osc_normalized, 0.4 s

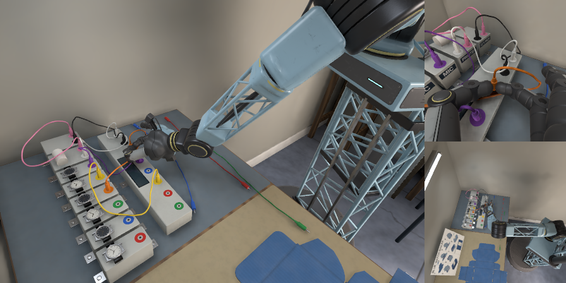R 835 -15 66, 73 -51 -46, -57 -82 0, 3, tips 0 -16 160, 30 94 176, 0 11 162, -30 95 176. Base. Camera 756 662 612, -22 -76 -61, -97 21 9

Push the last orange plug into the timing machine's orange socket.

[-0.002, 0.000, 0.018, 0.000, 0.000, 0.000, 0.88, 0.000, -0.168, 0.095, 0.000, 0.170, -0.105, 0.000, 0.256, 0.163, 0.000, 0.161, -0.101, 0.000, 0.000, 0.000]
